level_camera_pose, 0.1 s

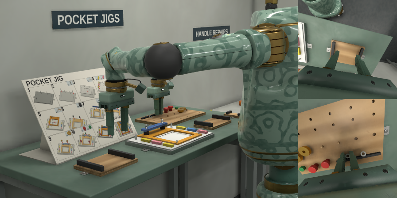R 36 448 2017, 0 100 0, -63 0 -77, 15. L -102 353 1357, 0 100 0, -63 0 -78, 50. Base. Camera 479, 0 19 98, 100 2 0
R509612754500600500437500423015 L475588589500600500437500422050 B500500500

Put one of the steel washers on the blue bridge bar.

R508607748500600500437500422000
